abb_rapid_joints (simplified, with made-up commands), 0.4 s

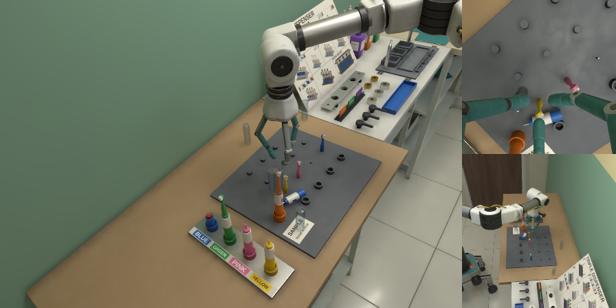R joints 111 63 -118 83 -80 80 22, 552 -400 972, 0 0 -100, -100 8 0, 27, tips 0 -19 199, 17 10 200, -17 10 200. Torso joints 379. Base. Camera 452 269 1610, 25 -70 -67, -96 -24 -11
MoveAbsJ [110.6,62.6,-118.2,82.8,-80.3,80.5,21.6], v10, fine, tool0;
g_MoveTo 26.6;
Set_thumb [0.0,-19.4,199.3];
Set_index [16.8,10.0,199.6];
Set_middle [-17.4,10.1,199.8];
Set_torso [379.3];
Set_base [0.0,0.0,0.0];

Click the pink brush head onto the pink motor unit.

MoveAbsJ [110.1,70.8,-118.4,89.0,-84.2,79.8,6.6], v200, fine, tool0;
g_MoveTo 26.5;
Set_thumb [0.0,-19.2,199.4];
Set_index [16.9,10.1,199.7];
Set_middle [-17.3,10.2,199.9];
Set_base [-0.1,0.0,0.0];
